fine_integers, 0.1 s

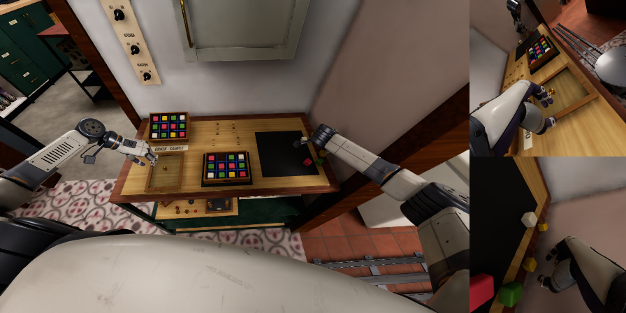R 667 -322 60, 0 -59 -81, 100 0 0, 22, tips 15 21 124, 15 73 125, 6 44 74, -10 40 66, -22 39 60. L 412 459 70, 0 0 -100, -32 95 0, 25, tips 14 -27 124, 24 -67 125, 7 -67 126, -10 -40 66, -21 -39 60. Base. Camera 121 14 644, 57 11 -81, 20 -98 0
66728,-32191,6008,18556,18625,-6064,2174,1465,2136,12440,1465,7252,12541,648,4370,7389,-973,4007,6608,-2168,3906,5952,41202,45929,6958,-5058,30976,0,2531,1450,-2674,12428,2369,-6713,12536,681,-6698,12558,-973,-3995,6635,-2118,-3881,5983,0,0,0

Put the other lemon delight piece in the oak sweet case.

66717,-32114,5754,18546,18639,-6062,2170,1479,2082,12442,1458,7227,12536,640,4397,7333,-976,4007,6616,-2151,3907,5961,41199,45924,6959,-5057,30977,0,2560,1460,-2653,12431,2367,-6775,12536,678,-6705,12555,-980,-3992,6564,-2095,-3874,5985,-1,5,1
